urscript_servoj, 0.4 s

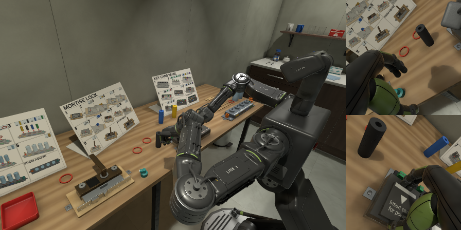R joints 100 -1 -113 95 60 -72 106, 470 88 60, 0 0 -100, 100 0 0, 64, tips 15 8 124, 23 86 125, 6 86 125, -10 43 56, -22 42 51. L joints 94 85 -84 139 68 -74 56, 376 294 165, 0 -1 -100, -100 1 0, 60, tips 15 -9 124, 23 -85 125, 6 -84 125, -10 -40 66, -21 -40 59. Torso joints 362. Base. Camera -62 779 703, 59 -64 -50, -71 -70 7
servoj([1.7538, -0.0104, -1.9753, 1.6508, 1.0529, -1.2543, 1.8443]) # right
rq_move(86) # right
set_thumb([0.015, 0.008, 0.124]) # right
set_index([0.023, 0.086, 0.125]) # right
set_middle([0.006, 0.086, 0.125]) # right
set_ring([-0.010, 0.043, 0.056]) # right
set_little([-0.022, 0.042, 0.051]) # right
servoj([1.6334, 1.4833, -1.4578, 2.4180, 1.1856, -1.2967, 0.9764]) # left
rq_move(95) # left
set_thumb([0.015, -0.009, 0.124]) # left
set_index([0.023, -0.085, 0.125]) # left
set_middle([0.006, -0.084, 0.125]) # left
set_ring([-0.010, -0.040, 0.066]) # left
set_little([-0.021, -0.040, 0.059]) # left
set_torso([0.362])
set_base([0.000, 0.000, 0.0000])

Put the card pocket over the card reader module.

servoj([1.7531, -0.0053, -1.9671, 1.6499, 1.0677, -1.2561, 1.8294]) # right
rq_move(127) # right
set_thumb([0.017, 0.031, 0.122]) # right
set_index([0.023, 0.076, 0.125]) # right
set_middle([0.006, 0.075, 0.124]) # right
set_little([-0.021, 0.041, 0.052]) # right
servoj([1.6348, 1.4815, -1.4568, 2.4173, 1.1873, -1.2987, 0.9764]) # left
set_index([0.023, -0.084, 0.125]) # left
set_base([0.000, 0.000, -0.0002])
